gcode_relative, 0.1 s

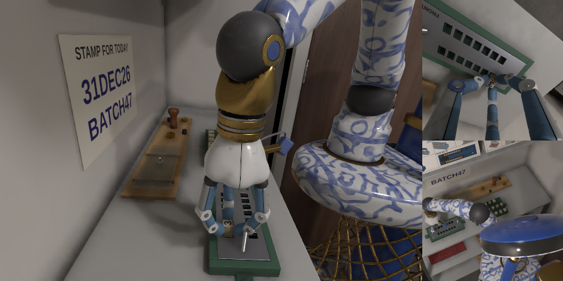R 449 333 47, 0 0 -100, -1 100 0, 17, tips 0 -16 146, 15 8 146, -15 8 146. Base. Camera 492 611 307, -3 -91 -40, -100 0 5

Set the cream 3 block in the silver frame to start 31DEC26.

G91 G1 X0.0 Y0.0 Z0.0 A0.0 B0.0 C0.0 S2.2
